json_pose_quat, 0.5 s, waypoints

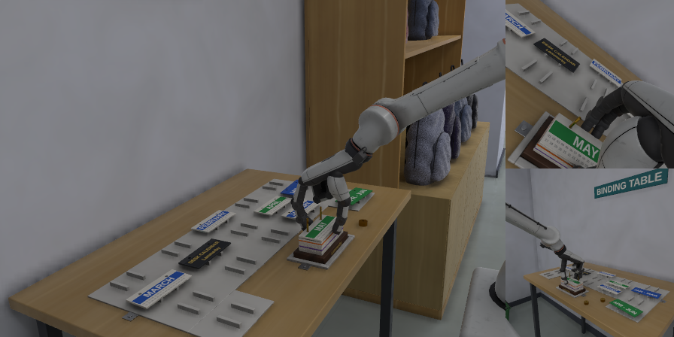R 521 25 63, 0 2 -100, 100 -2 0, 54, tips 21 28 177, 33 104 178, 9 103 178, -14 61 79, -31 60 72. Base. Camera 137 1026 542, 47 -83 -30, -88 -48 -5
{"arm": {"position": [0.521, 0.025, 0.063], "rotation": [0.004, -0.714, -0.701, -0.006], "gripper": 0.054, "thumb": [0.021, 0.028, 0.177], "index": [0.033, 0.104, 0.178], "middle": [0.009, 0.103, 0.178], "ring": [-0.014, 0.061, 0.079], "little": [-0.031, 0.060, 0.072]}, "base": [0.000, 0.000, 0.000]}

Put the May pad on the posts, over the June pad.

{"arm": {"position": [0.521, 0.025, 0.062], "rotation": [0.003, -0.714, -0.700, -0.007], "gripper": 0.058, "thumb": [0.021, 0.026, 0.177], "index": [0.034, 0.106, 0.179], "middle": [0.009, 0.106, 0.178], "little": [-0.030, 0.059, 0.073]}}
